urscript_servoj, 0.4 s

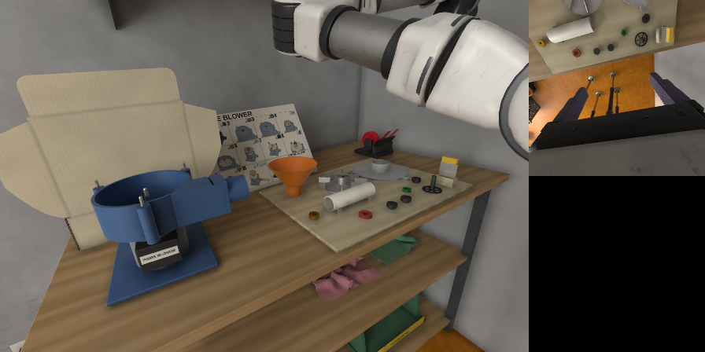R joints -13 109 73 113 -114 -98 -104, 521 -307 289, 0 0 -100, 0 -100 0, 110. Torso joints 646. Base. Camera 186 327 362, 84 -40 -36, -46 -88 -9
servoj([-0.2320, 1.8946, 1.2723, 1.9721, -1.9883, -1.7034, -1.8172])
rq_move(0)
set_torso([0.646])
set_base([0.000, 0.000, 0.0000])

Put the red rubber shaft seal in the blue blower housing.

servoj([-0.2717, 1.8819, 1.2773, 2.0057, -1.9785, -1.6919, -1.8472])
rq_move(93)
set_base([0.000, 0.000, -0.0002])
